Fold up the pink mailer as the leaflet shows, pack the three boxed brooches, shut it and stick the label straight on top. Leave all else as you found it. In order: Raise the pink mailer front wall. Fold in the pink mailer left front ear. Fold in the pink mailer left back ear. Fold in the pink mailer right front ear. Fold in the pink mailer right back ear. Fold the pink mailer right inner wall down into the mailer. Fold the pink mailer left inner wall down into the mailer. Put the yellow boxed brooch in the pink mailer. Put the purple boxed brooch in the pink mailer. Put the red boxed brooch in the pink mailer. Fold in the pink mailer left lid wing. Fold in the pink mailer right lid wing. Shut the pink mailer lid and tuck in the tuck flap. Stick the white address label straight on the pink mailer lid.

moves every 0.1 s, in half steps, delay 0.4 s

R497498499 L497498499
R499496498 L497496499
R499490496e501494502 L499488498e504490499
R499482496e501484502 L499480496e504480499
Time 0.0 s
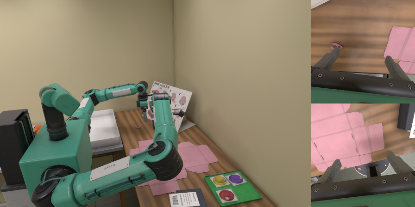C522 R501649490500600501516501401110e500607397 L472672613500600499517499401110e382636625

R497474497e501476502 L499472496e502470499
R497466499e501470504 L497466497e502464499
R497460499e501464504 L497458499e503460501
R499452498e501460502 L497452499e504456501
R499448496e501458502 L499448498e504454501
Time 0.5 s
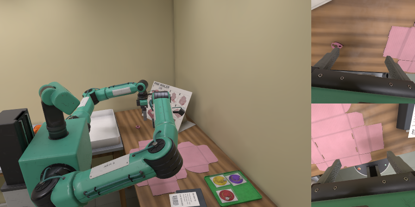C522 R501647490500600500516501401110e500605397 L472669613500600499517499401110e382635625

R499452496e501458502 L499450496e504454501
R497454497e501458502 L499454496e504454499
R497456499e501460504 L497456499e502456499
R497456499e501460504 L497456499e502456499
R499458498e501460502 L497456499e502456499
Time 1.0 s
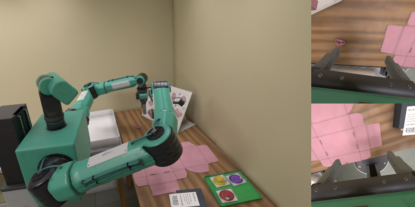C522 R501633490500600501516501401110e499592398 L472656613500600499517499401110e382622625

R499456496e501460502 L499454496e504456501
R497458497e501460502 L499456496e504456501
R497458497e501460504 L499456498e502454499
R497458499e501462504 L497458499e502456499
R499458498e501462504 L497458497e502458499
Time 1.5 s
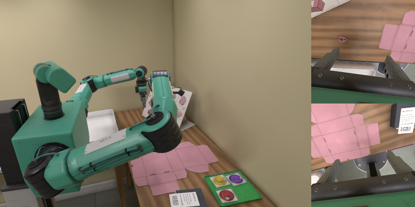C522 R501623490500600500516501401110e499583398 L472645613500600499517499401110e382612625

R499458496e501462502 L497456497e504458499
R499458496e501462502 L499456498e504458501
R497458497e501462504 L499458498e504456501
R497456499e501460504 L497456499e502456499
R497458499e501462504 L497458497e502456499
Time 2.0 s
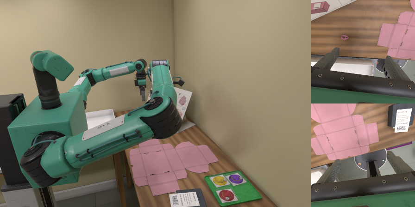C522 R501612490500600500516500401110e499571398 L472634613500600499517499401110e382601625

R497458497e501462502 L497456497e504456499
R497460497e501464502 L499458496e504458501
R499462496e501464502 L499462496e504460501
R499462496e501464504 L497462499e504460501
R499460496e501462504 L497458499e502458499
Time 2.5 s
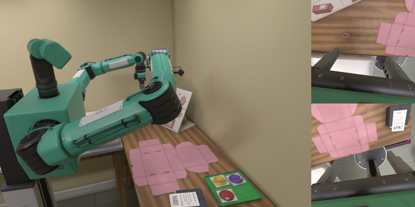C522 R501601490500600500516501401110e499560398 L472623613500600499517499401110e382590625

R497458499e501462504 L497456497e504456499
R497460497e501464504 L499458496e504458501
R497458497e501462504 L499458496e504458501
R499458496e501462504 L499458498e504456499
R499458498e501462504 L497458499e502456499
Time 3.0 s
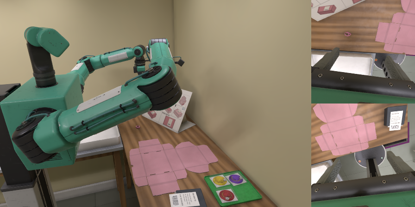C522 R501590490500600500516500401110e499549398 L472612613500600499517499401110e382579625

R497462497e501462504 L497460497e502458499
R497466497e503464503 L497464497e502460499
R497472497e503470503 L497472497e502464499
R497482497e503482503 L499480496e502474499
R499490496e501494504 Le504486499
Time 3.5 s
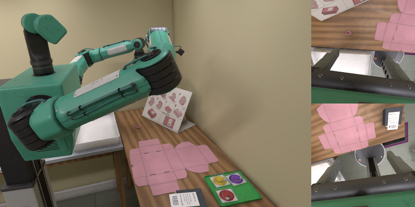C522 R501579490500600501516501401110e499539398 L472601613500600499517499401110e382568625

hold
hold
hold
hold
R497498497 B499504502
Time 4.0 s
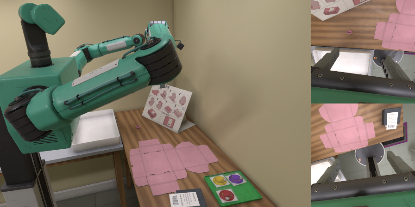C522 R501574490500600500516500401110e500532397 L472597613500600499517499401110e382561625

L497496497 B498515507
B495529513
B493540518
B491548521
B491551523
B491549522
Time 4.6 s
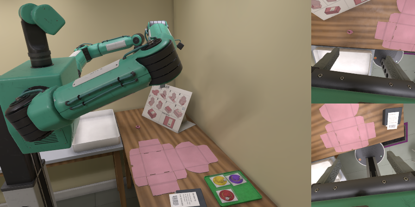C522 R500574494499600501517501401110e499532406 L469596616500600500518500402110e376561631

B492542519
B494531515
R502498487 B497517509
hold
L503494491
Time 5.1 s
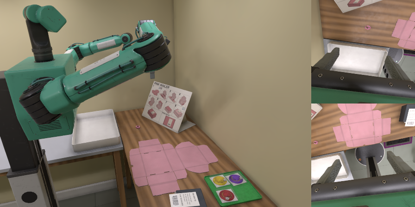C522 R487574528500600500524500403110e495532435 L448597648500600499525499403110e357561650

hold
hold
hold
hold
hold
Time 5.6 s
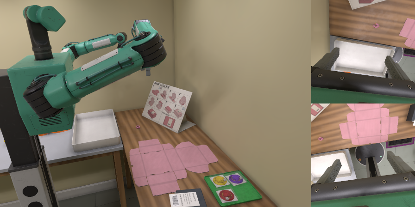C522 R484574538500600501527501404110e493532445 L440596656500600499528499404110e349561658

hold
hold
hold
hold
R492498502501500502500
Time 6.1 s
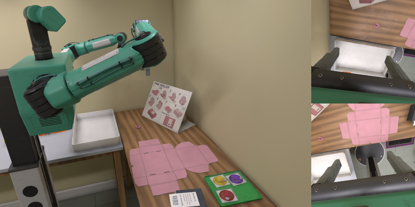C522 R483574539500600500527500404110e493532446 L440597657500600499528499404110e349561658

R489500505504502505500
R483502507509504510500e504508499
R476502511513506515500e503508497
R470500518514508519500e504510499
R461498524516510524500e506516498
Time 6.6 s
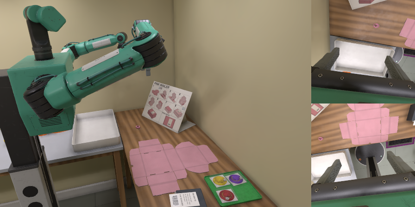C522 R483574539499600501527501404110e493532446 L440596657500600499528499404110e349561658

R455494531520512530500e507518496
R452490534523514533500e506518494
R449482537524518539500e508522491
R447474537524522545500e510528491
R448462541524526549500e510530491
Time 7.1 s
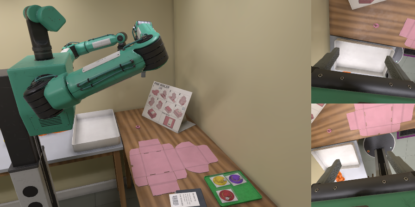C522 R476575544484598512519515403110e494534445 L440596657500600499528499404110e349561658

R451450544523530556500e510532491
R458438546523532562500e509532489
R470428545523536566500e509536489
R486418542520538571500e509538482
R504412539518540578500e509542482
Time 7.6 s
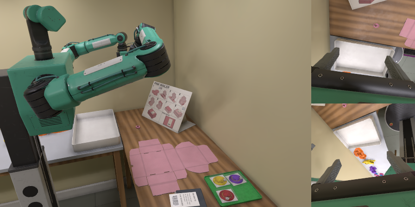C522 R463569555454580538491538408110e496540442 L440596657500600499528499404110e349561658

R526408536515544583500e508540485
R550412533510546587500e507544483
R573420526507546590500e507546481
R594434519504548595500e505546484
R614454511501548598500e504546480
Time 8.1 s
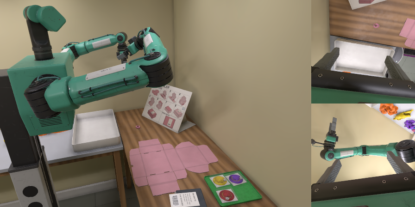C522 R457549567435533569438530427110e498548438 L440596657500600499528499404110e349561658

R630482500496548602500
R639510491492548603500
R640540480490548604500
R635570471488548604500e500550479
R624600460484546603500e498554480
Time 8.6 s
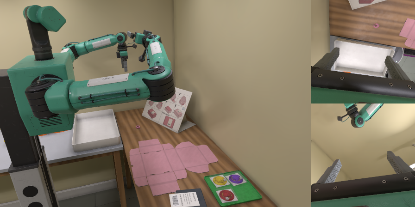C522 R479530575467484593415463463110e499558432 L440596657500600499528499404110e349561658

R602628452479546601500e497548482
R580646442472546592500e496534480
R555660433465542582500e496528487
R531668425456538574500e496526487
R513668414452536569500e496526493
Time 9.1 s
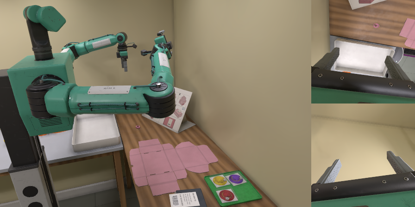C522 R516545569526492596479402498110e499570426 L440596657500600499528499404110e349561658

R505662400457544572500e493540492
R506650391473558575500e488558483
R511628392488568571500e482576483
R513606400495574560500e478580482
R508592405499574552500e476572482
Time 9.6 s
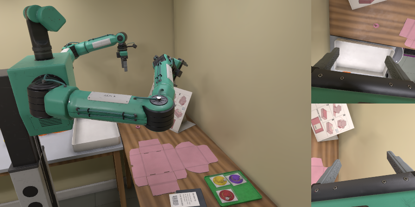C522 R530588551544553573556421523110e498579421 L440596657500600499528499404110e349561658

R503586409498572547500e473566479
R498582411496570541500e471562482
R492578414495566537500e471556482
R487572416494562533500e471552482
R484564419490558530500e472546484
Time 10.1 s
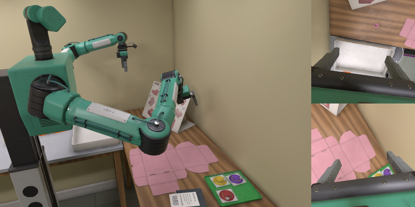C522 R533622524533585541594473480110e492598414 L440596657500600499528499404110e349561658

R481558424489554526500e472540485
R481552431491550524500e474536485
R478546436489546520500e477530486
R478538442489540518500e477526488
R481530451490534514500e481522491
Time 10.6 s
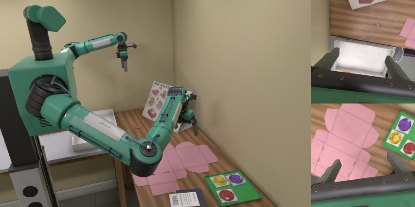C522 R530643501519596519570501429110e484613408 L440596657500600499528499404110e349561658

R483526457491528511500e483520493
R485520465494522508500e487516493
R488514474495516506500e491510497
R492510481495512506500
R496504489
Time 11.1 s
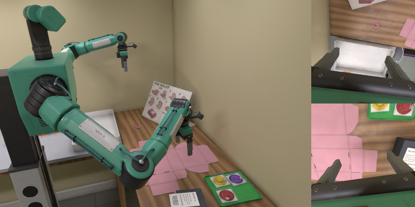C522 R525655485505600505535503406110e477621404 L440596657500600499528499404110e349561658

hold
hold
hold
hold
R497498497
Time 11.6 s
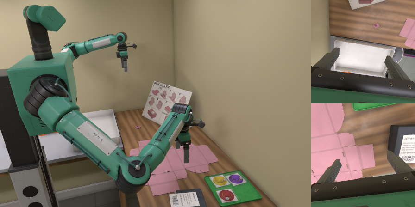C522 R523659479500600500521500402110e474624402 L440596657500600499528499404110e349561658

hold
R497498497
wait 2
R499508498500500500490 L514520477500500500493
R499518496500500500478 L531546457500502500481
R499522496 L544566440
R499522498500500500489 L552576430500502500488e560484505
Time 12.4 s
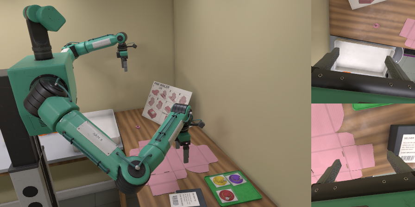C522 R522659479500600500521500402110e474623402 L440596657500600499528499404110e349561658

R497522499 L554582425
R497522499502500499489 L556586424499502498488
R497520499 L556586422e589494498
R499520496500500500489 L557586422499502498488e600496492
R499522496 L557586422
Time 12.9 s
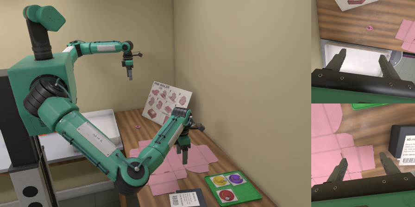C522 R523664479500600500521500402078e473625402 L451612643499600500527500404079e358557659

R497522499500500500489 L558584424499502498488
R497522499 L558586424
R497520499499500498488 L558584424499502498488
R497520499 L558584424e614522461
R497520499502500499489 L559584425499502498488
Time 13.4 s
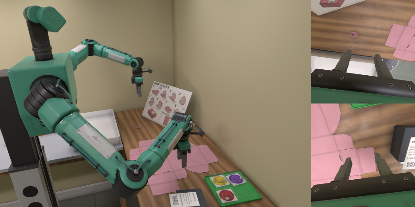C522 R523671479500600500521500402045e472628402 L469639621499600500525500403043e388556657

R499522498 L559586425499504498500
R499522498500500500489 L558586424499504498490
R497520499 L557584426
R497520499500500500490 L554580431501502497492e588552431
R497520499 L548568439
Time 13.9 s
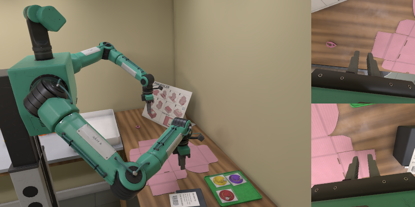C522 R522677479500600500521500402022e470629402 L484660603500600500523500403019e411561649

R497518499 L539552450
R497510499 L519528473
R496502501 L506506492
R496498501
L498498501
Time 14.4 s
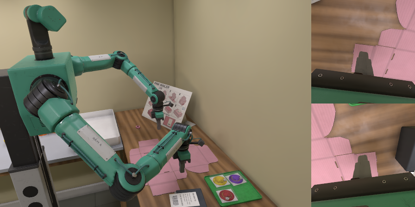C522 R523683479500600500521500402000e469631403 L498682585500600500521500402000e434574633

hold
hold
L498496501
R499498503
hold
hold
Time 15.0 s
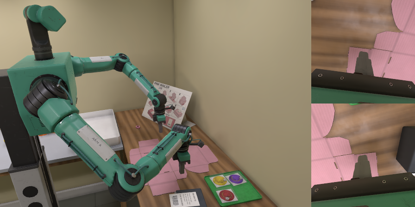C522 R523684479500600500521500402000e469631403 L500684583500600500521500402000e438578629

L498498501
hold
R500514500 L503516501
R504546499500502500500 L509546501500502500500
R506566500 L511566501e518546471
R504564501 L507566502e518544471
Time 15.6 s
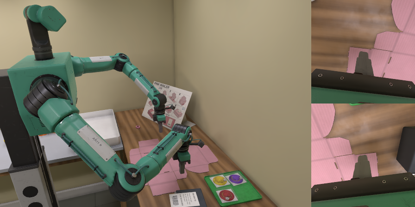C522 R523684479500600500521500402000e469631403 L500684583500600500521500402000e437577629

R500550500 L503552501500500500500
R496536499 L498536501
R496518499 L497518499
R497506499
hold
